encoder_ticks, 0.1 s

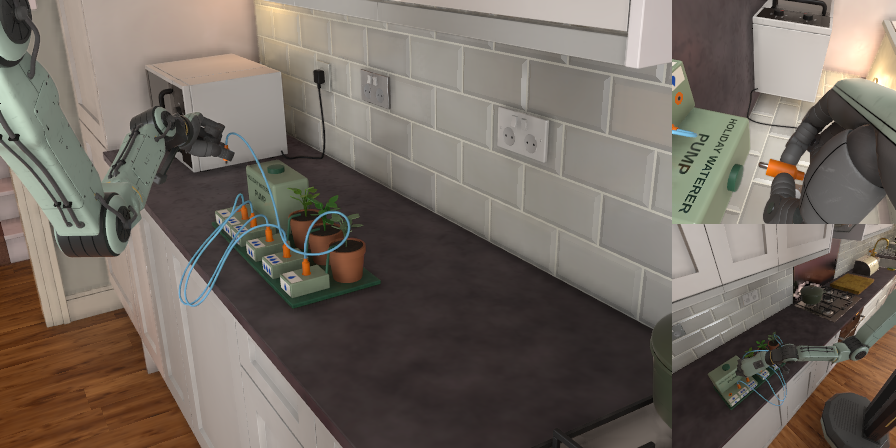R joints -40 27 81 -25 -40 -41, 726 422 227, 84 -24 -49, 33 94 10, 0, tips 22 42 128, 25 69 130, 8 54 76, -14 52 67. Torso joints 821. Base. Camera -238 -924 711, 64 67 -38, 71 -70 -6
1590,2351,2966,1763,1588,1577,0,22,42,128,25,69,130,8,54,76,-14,52,67,821,0,0,2048

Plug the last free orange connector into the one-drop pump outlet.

1575,2427,2838,1678,1664,1631,0,26,62,117,28,51,119,8,54,76,-14,52,67,821,0,0,2048
